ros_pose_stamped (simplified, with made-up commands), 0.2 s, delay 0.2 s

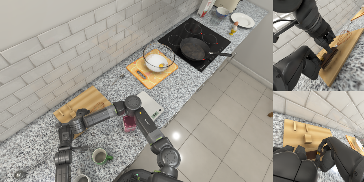R 560 -321 48, 0 -1 -100, 42 -91 1, 3, tips 17 34 106, 20 59 109, 6 45 63, -10 42 56, -22 42 51. L 592 -250 55, 25 -45 -86, -43 74 -52, 0, tips 21 -44 80, 17 -49 125, 6 -44 75, -10 -40 66, -22 -38 60. Base. Camera 211 -42 1046, 8 -52 -85, -95 -30 10
right_pose: {position: {x: 0.5600, y: -0.3215, z: 0.0478}, orientation: {x: 0.976, y: 0.217, z: -0.001, w: 0.003}}
right_gripper: {position: 0.0034}
right_thumb: {thumb_x: 0.0174, thumb_y: 0.0336, thumb_z: 0.1061}
right_index: {index_x: 0.0204, index_y: 0.0594, index_z: 0.1085}
right_middle: {middle_x: 0.0065, middle_y: 0.0447, middle_z: 0.0626}
right_ring: {ring_x: -0.0103, ring_y: 0.0422, ring_z: 0.0558}
right_little: {little_x: -0.0220, little_y: 0.0421, little_z: 0.0506}
left_pose: {position: {x: 0.5916, y: -0.2496, z: 0.0555}, orientation: {x: -0.247, y: 0.931, z: -0.259, w: 0.067}}
left_gripper: {position: 0.0000}
left_thumb: {thumb_x: 0.0214, thumb_y: -0.0439, thumb_z: 0.0804}
left_index: {index_x: 0.0171, index_y: -0.0486, index_z: 0.1246}
left_middle: {middle_x: 0.0057, middle_y: -0.0440, middle_z: 0.0748}
left_ring: {ring_x: -0.0101, ring_y: -0.0403, ring_z: 0.0659}
left_little: {little_x: -0.0220, little_y: -0.0384, little_z: 0.0601}
base: {forward: 0.0000, left: 0.0000, turn_left: 0.000}

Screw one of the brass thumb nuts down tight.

right_pose: {position: {x: 0.5604, y: -0.3230, z: 0.0466}, orientation: {x: 0.916, y: 0.400, z: -0.002, w: -0.001}}
right_gripper: {position: 0.0068}
right_thumb: {thumb_x: 0.0172, thumb_y: 0.0309, thumb_z: 0.1065}
right_index: {index_x: 0.0206, index_y: 0.0609, index_z: 0.1086}
right_middle: {middle_x: 0.0065, middle_y: 0.0446, middle_z: 0.0631}
right_ring: {ring_x: -0.0094, ring_y: 0.0413, ring_z: 0.0566}
right_little: {little_x: -0.0215, little_y: 0.0416, little_z: 0.0509}
left_pose: {position: {x: 0.5916, y: -0.2483, z: 0.0405}, orientation: {x: -0.247, y: 0.934, z: -0.248, w: 0.066}}
left_thumb: {thumb_x: 0.0214, thumb_y: -0.0441, thumb_z: 0.0805}
left_index: {index_x: 0.0171, index_y: -0.0503, index_z: 0.1247}
left_middle: {middle_x: 0.0057, middle_y: -0.0440, middle_z: 0.0747}
left_ring: {ring_x: -0.0102, ring_y: -0.0403, ring_z: 0.0666}
left_little: {little_x: -0.0219, little_y: -0.0384, little_z: 0.0600}
base: {forward: 0.0001, left: 0.0000, turn_left: 0.000}
